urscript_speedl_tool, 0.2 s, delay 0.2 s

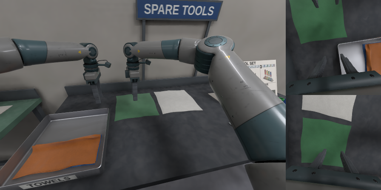R -50 345 549, 1 100 -4, 18 -4 -98, 60. L -255 345 519, 1 100 -4, 18 -4 -98, 60. Base. Head -11 32. Camera 449, 0 53 85, 100 0 0

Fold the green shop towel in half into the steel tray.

speedl(in_tool([0.152, -0.058, 0.036, 0.05, 0.00, -0.02]), a=5) # right
rq_move(136) # right
speedl(in_tool([0.128, -0.052, 0.064, 0.02, -0.01, 0.00]), a=5) # left
rq_move(136) # left
set_base([0.000, 0.000, 0.00])
set_head([0.00, 0.00])
